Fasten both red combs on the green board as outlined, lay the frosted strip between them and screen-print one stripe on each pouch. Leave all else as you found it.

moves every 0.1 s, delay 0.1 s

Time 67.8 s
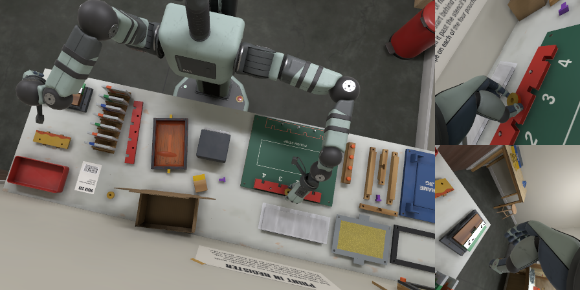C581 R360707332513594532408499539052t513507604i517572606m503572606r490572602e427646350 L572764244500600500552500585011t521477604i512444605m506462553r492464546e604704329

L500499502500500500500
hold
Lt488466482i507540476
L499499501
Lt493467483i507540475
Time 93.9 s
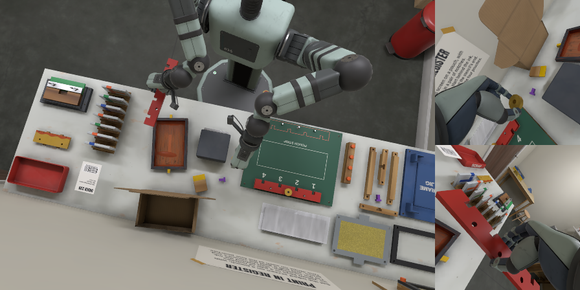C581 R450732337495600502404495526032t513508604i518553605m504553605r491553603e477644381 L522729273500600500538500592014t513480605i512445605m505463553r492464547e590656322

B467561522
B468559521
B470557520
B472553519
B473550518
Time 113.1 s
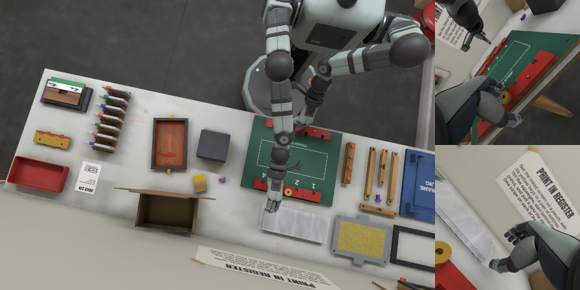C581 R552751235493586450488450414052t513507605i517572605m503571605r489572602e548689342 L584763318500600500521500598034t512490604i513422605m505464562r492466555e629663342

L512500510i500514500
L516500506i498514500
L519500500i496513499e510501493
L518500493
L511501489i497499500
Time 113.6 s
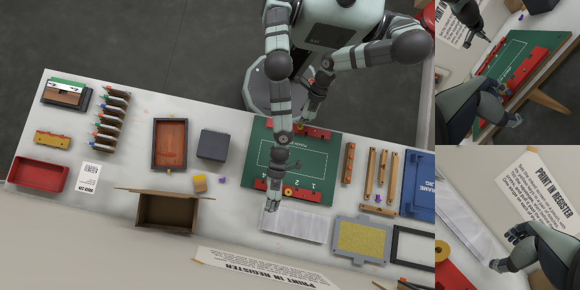C581 R551750235493586450488449415052t513507605i517572605m503571605r489572602e548689342 L588763322500600500522500598026t512490604i515439605m505464562r492466555e631661342

L504501489i498495500
L498500490i498492501
L493500490i499490501
L489500493i500489501
L485499498i500491500
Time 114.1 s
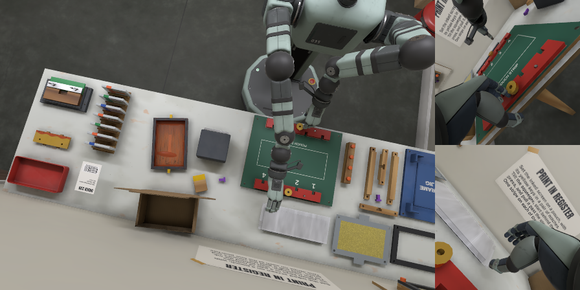C581 R552751235493586450488449414052t513507605i517572605m503571605r489572602e548689342 L591763316500600500521500598027t512490604i512437605m505464562r492466555e635663339

L484499504i501495500
L486500509i502499500
L491499512i503502500
L496499514i503505500
L502500515i502508500
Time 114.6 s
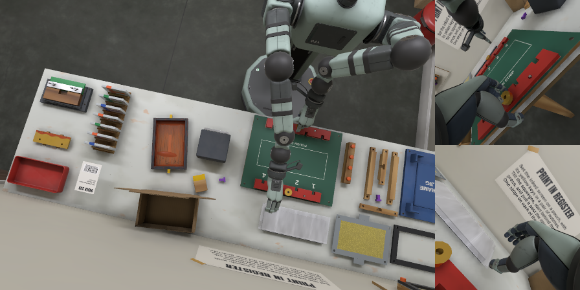C581 R552751235493586450488450414052t513507605i517572605m503571605r489572602e548689342 L584763317500600500520500598034t512490604i512423605m505464562r492466555e630663340

L507500514i501511501
L512499510i499514501
L516500506i497515500
L519501500i495513499
L518500494
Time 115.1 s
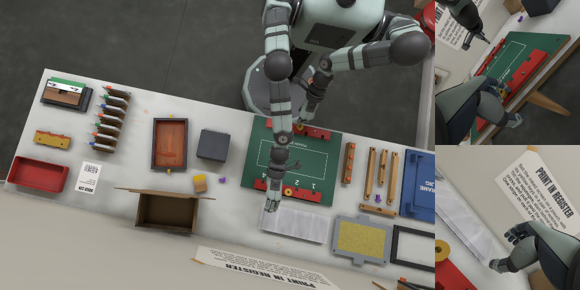C581 R551751235493586450488449415052t513507605i517572605m503571605r489572602e548689342 L586763323500600500522500597029t512490604i517433606m505464562r492466555e630662342

L511500489i497499500
L504501488i498495500
L498500490i499493501
L493500491i500490501
L489499494i501490501
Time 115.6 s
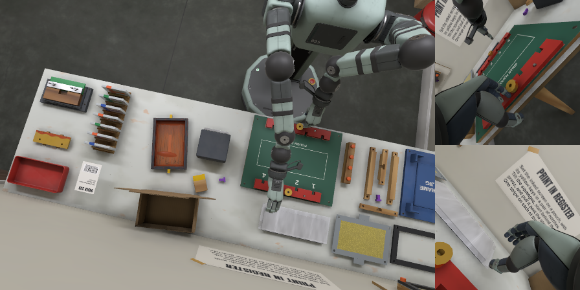C581 R552751235493586450488450414052t513507605i517572605m503571605r489572602e548689342 L591763318500600500521500598026t512490604i512439605m505464562r492466555e635662339

L486499498i501492500
L484499504i502495500
L486500509i502499500
L491499512i503503500
L496499514i502506500
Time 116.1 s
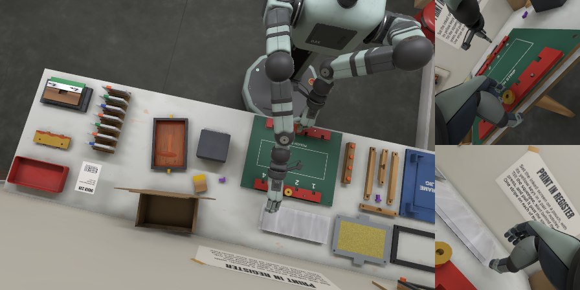C581 R552751235493586450488450414052t513507605i517572605m503571605r489572602e548689342 L585764316500600500520500598033t512490604i512424605m505464562r492466555e631663340

L501500515i501508501
L506500514i500511501e500500500
L512499510i500513501
L517500506i498514500
L519500499i496512499
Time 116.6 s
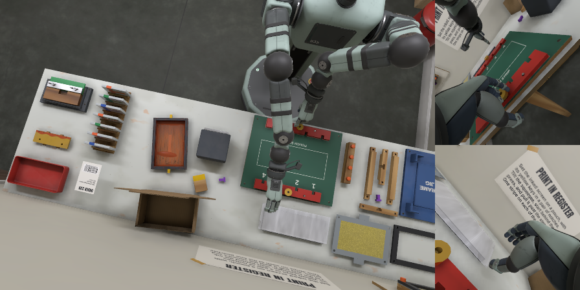C581 R551751235493586450488450414052t513507605i517572605m503571605r489572602e548689342 L585763322499600500522500598032t512490604i517426606m505464562r492466555e629663341

L517500493i495505499
L510501490i497498500
L504501489i497495500
L498499489i499493500
L493499490i500490500
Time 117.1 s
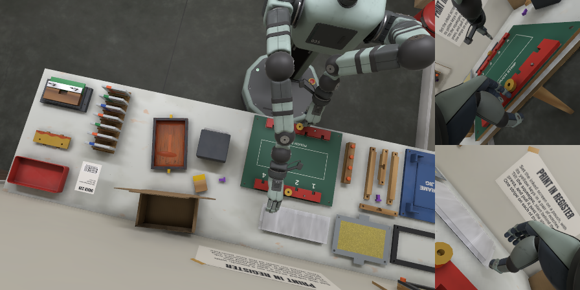C581 R552751235493586450488450414052t513507605i517572605m503571605r489572602e548689342 L591764319500600500521500598025t512490604i512441605m505464562r492466555e634662339

L489499494i500490500
L486499498i501491500
L484499504i502495501
L486500509
L491500513i502503501
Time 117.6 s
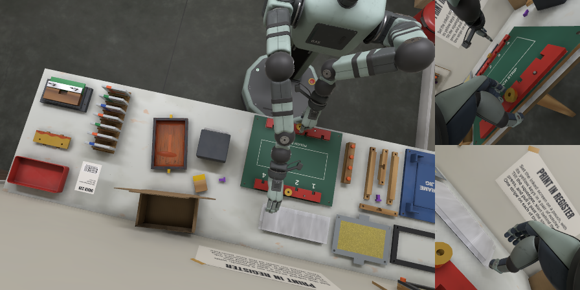C581 R552751235493586450488450414052t513507605i517572605m503571605r489572602e548689342 L587764315500600500520500598032t512490604i511426605m505464562r492466555e632664339

L496499514i502506500
L502499514i501508500
L507500513i500510500
L512499510i499512500
L517499505i498512500
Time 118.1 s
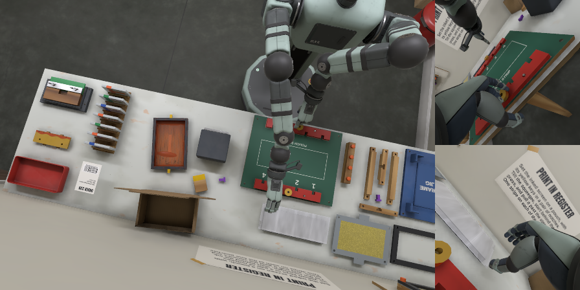C581 R551751235493586450488450414052t513507605i517572605m503571605r489572602e548689342 L584764321500600500521500598033t512490604i516424605m505464562r492466555e629663341

L519500499i497511500
L517500493i497503500
L511501489i497498500
L505501488i497495500
L498500489i497494500
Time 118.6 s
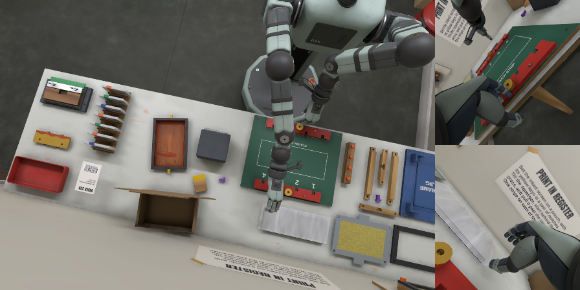C581 R552751235493586450488449414052t513507605i517572605m503571605r489572602e548689342 L591764320500600500521500598025t512490604i514440605m505464562r492466555e633662340

L494499490i498492500e503506493
L495499494i499490500
Li499491500
Li500494500
hold
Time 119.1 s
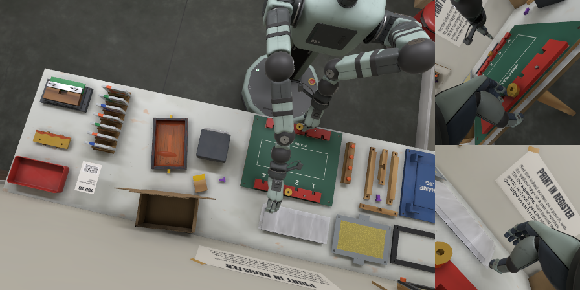C581 R552751235493586450488450414052t513507605i517572605m503571605r489572602e548689342 L590764316500600500521500598030t512490604i511431605m505464562r492466555e635664338

Li501499501
Li502500501
L499499502i502502501
Li502503500
Li502504500
Li502505500
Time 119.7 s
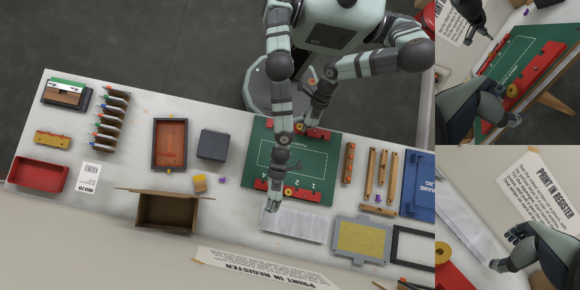C581 R552751235493586450488450414052t513507605i517572605m503571605r489572602e548689342 L590764316500600500521500598032t512490604i512427605m505464562r492466555e635664338

hold
Li501506500
L496500502
L491500501i501507500
L486500499i502507500
L484500497i502508500
L490500495
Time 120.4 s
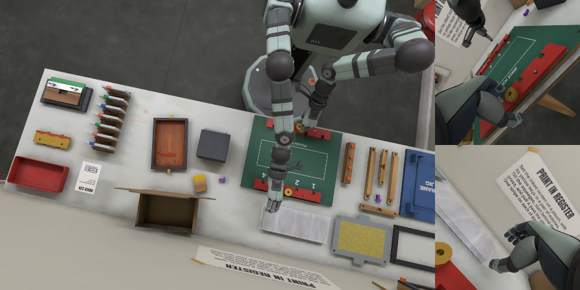C581 R552751235493586450488450414052t513507605i517572605m503571605r489572602e548689342 L587764315500600500520500598031t512490604i512429605m505464562r492466555e633664338

L501500494
L507500494
hold
Li500498500
Li500497500
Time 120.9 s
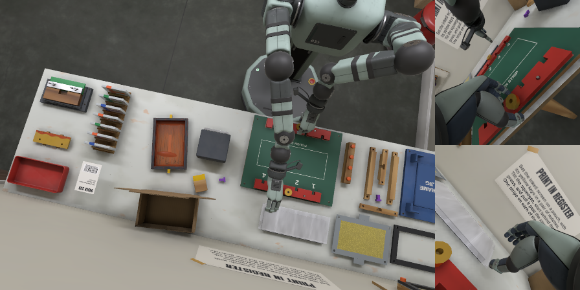C581 R552751235493586450488450414052t513507605i517572605m503571605r489572602e548689342 L586764312500600500521500598027t512490604i514437605m505464562r492466555e633665337

Li499496500
Li499496500
Li499496500
Li500498500
Li500499500
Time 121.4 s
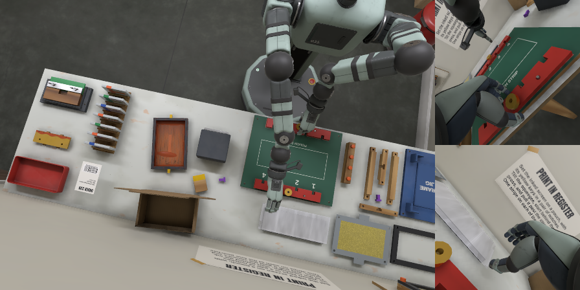C581 R552751235493586450488450414052t513507605i517572605m503571605r489572602e548689342 L586764312500600500521500598029t512490604i513432605m505464562r492466555e633665337

L503499503
L507500506
L505500508
L497499509
L492499511i500504500
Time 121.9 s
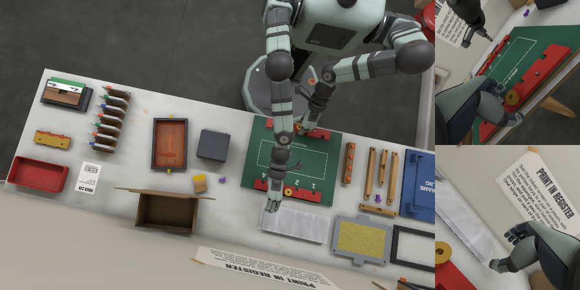C581 R552751235493586450488450414052t513507605i517572605m503571605r489572602e548689342 L587764313500600500521500598031t512490604i513428605m505464562r492466555e634665337

L491499511i500507500
L493500511i500507500
L496500513i501509500
L501500514i501511500
L505500514i501513500
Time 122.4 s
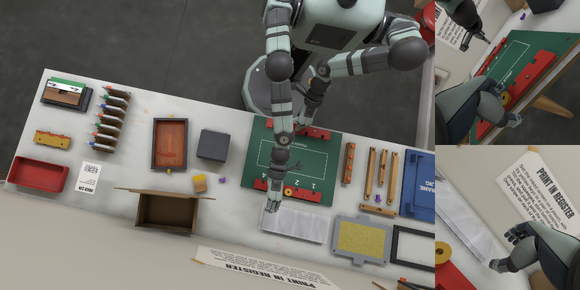C581 R552751235493586450488450414052t513507605i517572605m503571605r489572602e548689342 L584764318500600500521500598033t512490604i512424605m505464562r492466555e629664340

L506500515i500516500
L505500517i499520500
L500500509i499522500
L490500493i499516499
L489500479i499498500
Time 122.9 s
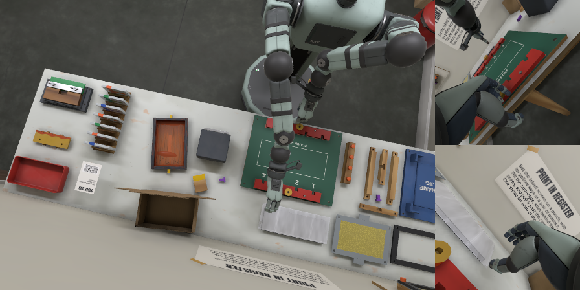C581 R552750235493586450488449415052t513507605i517572605m503571605r489572602e548689342 L584764324500600500521500598026t512490604i513438605m505464562r492466555e627663342

L500500474i499491500
L510500477i500489500
L514501484i500490500
L512501491i500493500
Li500497500
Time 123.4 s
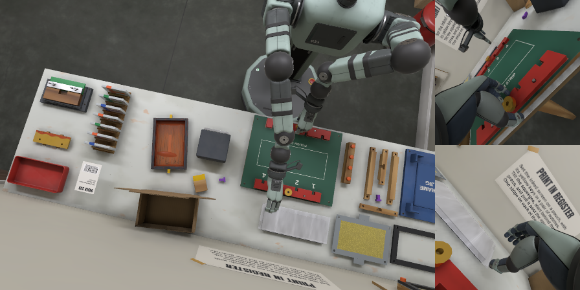C581 R552751235493586450488450414052t513507605i517572605m503571605r489572602e548689342 L584764312500600500521500598029t512490604i513432605m505464562r492466555e632665338

Li500501500
hold
hold
hold
hold
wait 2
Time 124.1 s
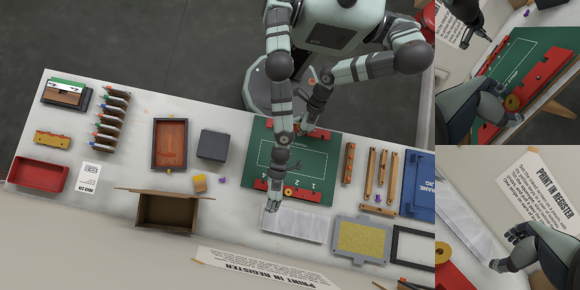C581 R552751235493586450488450414052t513507605i517572605m503571605r489572602e548689342 L586765311500600500521500598030t512490604i513431605m505464562r492466555e633665337

L501499500
hold
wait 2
Lt501496500i500504500
Lt501495500i500505500
Lt500495500i500505500
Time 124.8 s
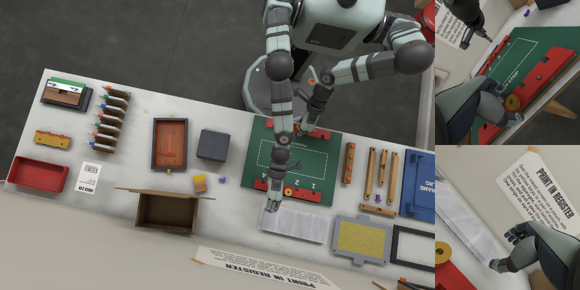C581 R552751235493586450488450414052t513507605i517572605m503571605r489572602e548689342 L586764311500600500521500598027t512488604i513433605m505464562r492466555e633665337

Lt500496500i500504500
Lt500496500i500504500
hold
Lt500497500i500499500
Lt500497500
Lt500501500
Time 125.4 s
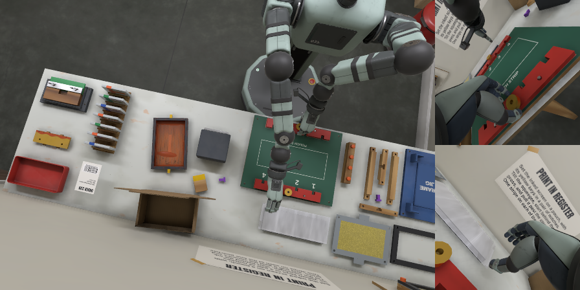C581 R552751235493586450488450414052t513507605i517572605m503571605r489572602e548689342 L586764311500600500521500598019t513482604i513437605m505464562r492466555e633665337

Lt501491499i501510499m500500499r500500499
Lt502478493i503524494m500500498r500500498
Lt502475492i503526492m500500497r500500497
Lt503474491i504527491m500500497
Lt503473490i504528490m500500497r500500498
Lt503472490i504524491m500500497r500500498
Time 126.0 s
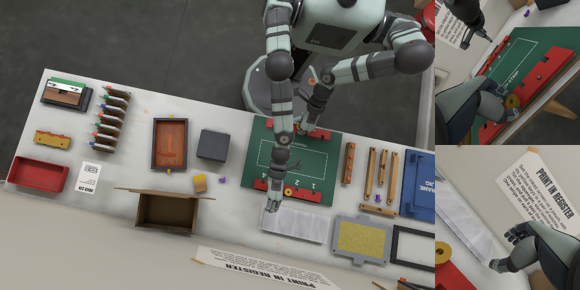C581 R552751235493586450488449415052t513507605i517572605m503571605r489572602e548689342 L586764311500600500521500598012t512479604i513443604m505464559r492466552e633665337

Lt502471489i503525490r500500498
Lt503470488i504525490m500499498r500499498
Lt504469487i505526489
Lt504468486i504527488m500499498r500499498
Lt504467485i503528487
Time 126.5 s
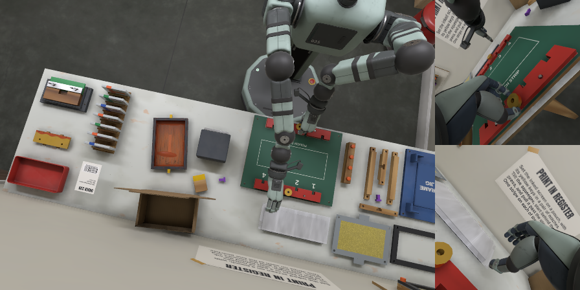C581 R552751235493586450488450414052t513507605i517572605m503571605r489572602e548689342 L586764311500600500520500598012t513478604i514444604m505463555r492465550e633665337

hold
L499500501500504500500t505466484i506529486r500499499e506503494
L499500501500510500500t505465483i506530485
L499500501500516501500
L498500501501521501500t504464482i506532484m500500499
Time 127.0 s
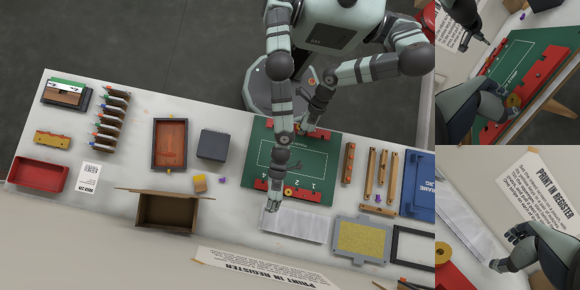C581 R552751235493586450488450414052t513507605i517572605m503571605r489572602e548689342 L586764311501600500530500595011t513478604i513444604m505463554r492464548e636665336

L497500502501524501500t503463481i506533483
L497500502500524501500
L496500503500524501500
L495500504500525500500
L494500504501525501500t495464481r500500499
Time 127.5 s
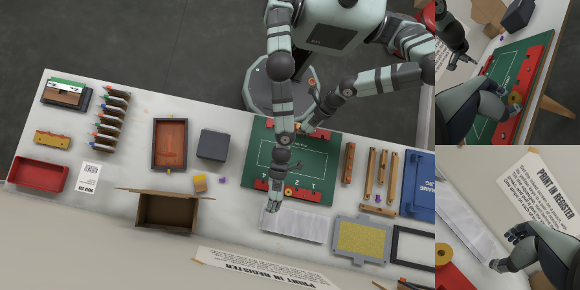C581 R552751235493586450488450414052t513507605i517572605m503571605r489572602e548689342 L587764310501600499565500576010t521476604i513445604m506463553r492464548e651667331

L495500505501523501500i507534482
L497500503500516500500
L497500503500508500500
Lt492464481i507534481
L497500504501502500500
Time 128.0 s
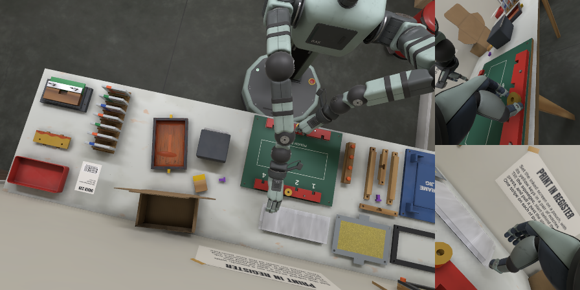C581 R552751235493586450488450414052t513507605i517572605m503571605r489572602e548689342 L587764310500600499583500556010t522476604i512444604m506463553r492464547e660670328

hold
Lt490464481
hold
hold
Ri500501500 Lt490464481i507535480
Rt500496500i499505500m500490497r500494499
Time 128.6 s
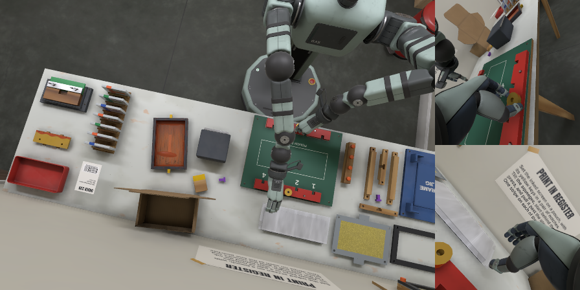C581 R552751235493586450488450414052t513507605i517572605m503571605r489572602e548689342 L586764310500600499583500556010t521476604i512444604m506463553r492464547e660670328

Rt500490500i498511500m501475484r501477491
Rt500485499i496515499m502470469r502463471 Lt489464481i506536480
Rt500486498i496512498m502477466r502470459
Rm501489476r502486465
Rt500496499r501498481
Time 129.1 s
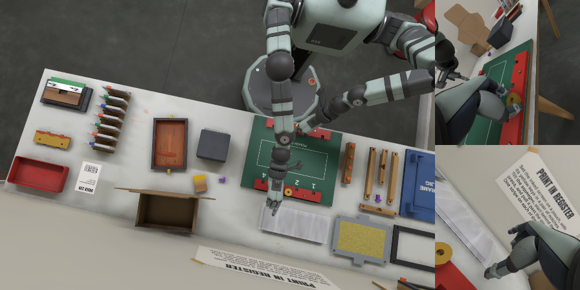C581 R552751235493586450488450414059t513492604i513588604m505538572r491534567e548689342 L586764311500600499583500556011t519477604i512444604m506463553r492464547e660670328

Rm500499494
Rm500500496
hold
L499499501500500500500
hold
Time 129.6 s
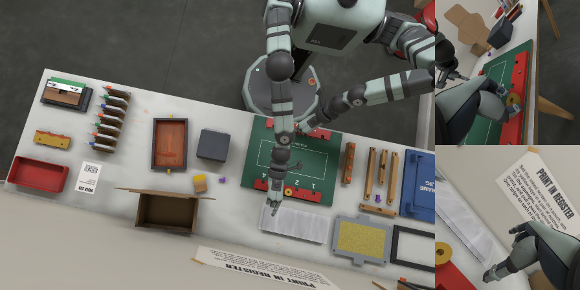C581 R552751235493586450488450414061t513489603i512589604m505536562r492534556e548689342 L586764311500600500583500556011t518477604i512444604m506463553r492464547e660670328

hold
hold
Rt500508502i500493502 Lt492474490i504526489
Rt500511502i500490502 Lt497494499i501507499
Rt500513501i500487501 Lt499500500i499500500
Rt500512500i500489500 L500500502t500500499i499499500
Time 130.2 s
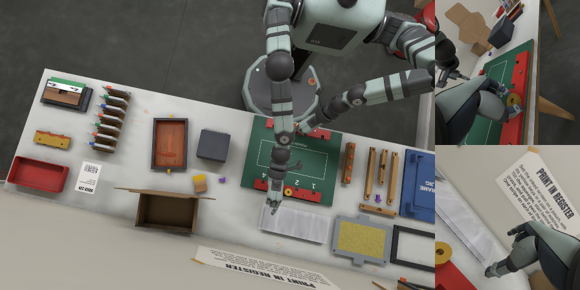C581 R552751235493586450488450414049t513497605i512581606m505536562r492534556e548689342 L586764311500600499582500557013t519479604i514443605m506463553r492464547e659670328

Rt500510500i500490500 Li499499499
Rt500510500i500490500 Lt499500500i500499500
Rt500510500i500490500 Lt499502500i500497500
Rt500510500i500491500 Lt496509500i500492500m500501503r500501503
Ri500495500 Lt494509500i500489500m500501506r500501504
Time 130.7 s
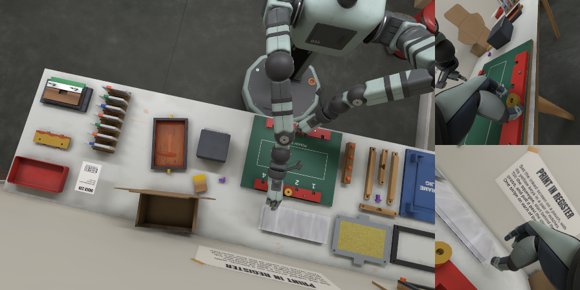C581 R552751235493586450488450414024t513513605i513564606m505536562r492534556e548689342 L586764311500600500583500556017t519481604i512440605m506463553r492464547e660670328

Rt500502500i500496500 Lt495505500i500490500m500501506r500501504
Ri500497500 Li500493500m500500505r500501505
Rt500507498i501490498m500500499r500500499 Lt499499500m500500504r500501504
R500502502t500502500i500499500m500500501 L500496500r500501504
R499510502i500502500m500500501 L501487498500501500500i500500501
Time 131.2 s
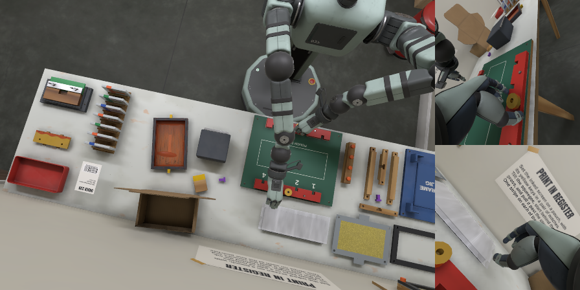C581 R552751235493586450488449415013t513520604i513555605m505536562r492534555e548689342 L586764311500600500583500556028t513487604i512428605m506464561r492466554e660670328

R499517502 L502479490499499501500i500504501
R499516502 L507478473497495504500i500506500
R499511502 L512481458495491506500i500506500
R500505501 L515485449494488507500
L515488445493487508500t499500500
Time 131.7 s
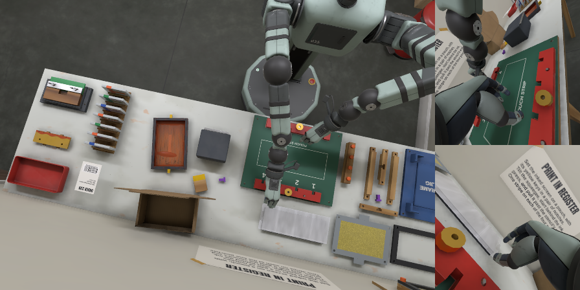C581 R551758235493586450488450414016t513519605i513559605m505536563r492534555e548693341 L590754297494600494577508563025t513487604i512434605m506464562r492466555e667668330

L516493444493487507500
L516496443492487506500e508518489
R500499501500501499500 L515499443492487506500
L515500443492487506500
L515502444491487506500
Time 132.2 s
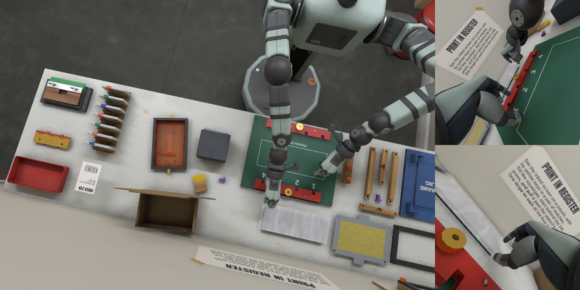C581 R552758235493586450487450415016t513519605i513559605m505536563r492534555e548694341 L598752264485596479558526577025t512487604i512435605m506464562r492466555e673675326

L514503445490487505500
L514508446490487504500
L513511449491488504500
L511513456492490504500
L508511465493492503500
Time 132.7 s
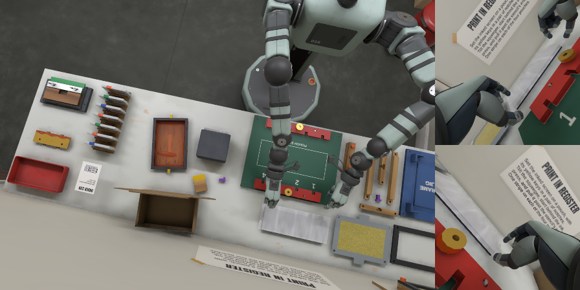C581 R551758235493586450487450415016t513519605i513559605m505536563r492534555e548694341 L606756234484590460535544583025t512487604i512435605m506464562r492466555e668687319

L506508477495494502500
L504504487497496501500
L501501495
hold
hold
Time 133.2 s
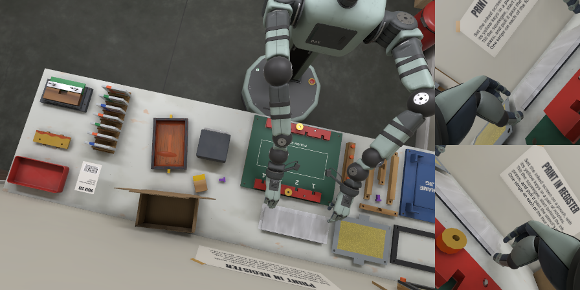C581 R552758235493586450487450415016t513519605i513559605m505536563r492534555e548694341 L609759224485587453528549582025t512487604i512435605m506464562r492466555e662696316

L500499501
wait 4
R499499502 L500499502
hold
hold
R499505498500499500500 L499505497499499500500i500501500
R498511494 L499511492499499501500t500496500i500505500
R499512494501499500500 L498514492t500495500i500505500
R499510496 L499511495i500504500
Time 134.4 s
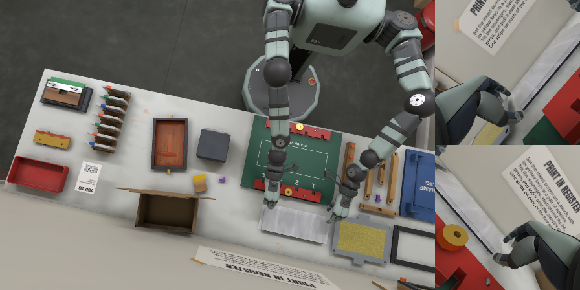C581 R551761234493587450488450414016t513519605i513559605m505536563r492534555e548697340 L609762222485586452526550582023t512486604i512436605m506464562r492466555e661699315

R499508499 L500508498i500504499
R499506499 L499507499t501487497i502515496m500500498r500500498
R499503497 L498504497t500499500i500501500m500499500r499500500
R499500495 L498501495t501494499i501505499r500500499
R498500495 L498500494t499505502i499492502r500500501
